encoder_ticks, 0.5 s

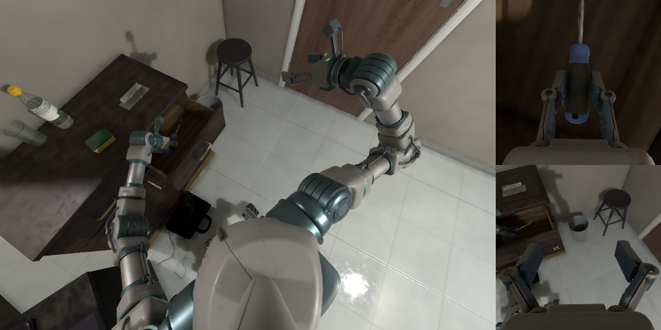R joints -31 67 88 139 -96 82 27, 360 -452 1133, 87 -1 -49, -1 -100 1, 96. L joints 66 4 -58 55 -127 68 -11, 665 -38 732, 27 -34 -90, -78 -63 0, 32. Torso joints 268. Base. Head -41 69. Camera 99 -41 1544, 27 -23 -93, -65 -76 0
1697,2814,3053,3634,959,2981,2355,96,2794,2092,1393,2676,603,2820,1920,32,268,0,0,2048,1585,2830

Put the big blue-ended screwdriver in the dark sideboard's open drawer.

1697,2813,3053,3634,959,2981,2355,96,2757,2047,1378,2536,607,2704,1843,0,268,0,0,2048,1585,2830
